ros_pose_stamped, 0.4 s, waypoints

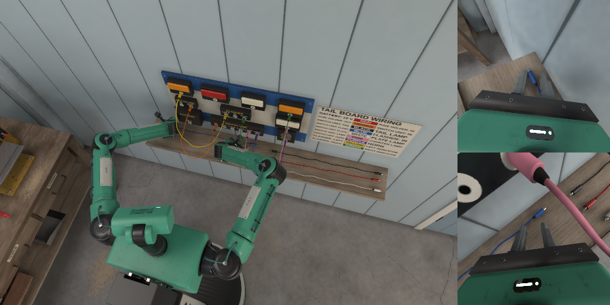R 732 -125 39, 61 -37 -70, -53 -85 -1, 31. L 768 368 16, 42 57 -70, 81 -59 0, 28. Base. Camera -94 -419 1713, 41 19 -89, 28 -96 -8
right_pose: {position: {x: 0.7318, y: -0.1253, z: 0.0389}, orientation: {x: 0.887, y: -0.255, z: 0.372, w: 0.102}}
right_gripper: {position: 0.0307}
left_pose: {position: {x: 0.7685, y: 0.3680, z: 0.0155}, orientation: {x: -0.823, y: -0.418, z: -0.343, w: 0.175}}
left_gripper: {position: 0.0280}
base: {forward: 0.0000, left: 0.0000, turn_left: 0.000}

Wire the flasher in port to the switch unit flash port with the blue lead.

right_pose: {position: {x: 0.7318, y: -0.1251, z: 0.0388}, orientation: {x: 0.887, y: -0.254, z: 0.372, w: 0.102}}
left_pose: {position: {x: 0.7684, y: 0.3681, z: 0.0151}, orientation: {x: -0.822, y: -0.418, z: -0.344, w: 0.175}}
left_gripper: {position: 0.0000}
base: {forward: -0.0001, left: 0.0000, turn_left: 0.000}
